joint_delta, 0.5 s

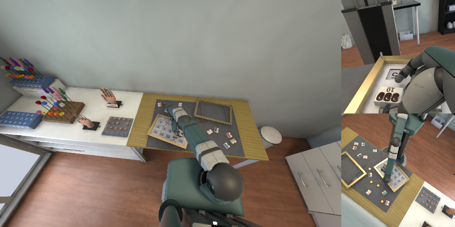R joints -24 106 29 105 -117, 438 129 40, -28 -71 -64, -93 36 0, 29, tips 15 16 124, 16 77 125, 6 43 74. Torso joints 807. Base. Camera 11 181 967, 56 6 -83, 11 -99 0

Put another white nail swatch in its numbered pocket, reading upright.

R506360748317401501t500500500i500500500m500500500 B500500500
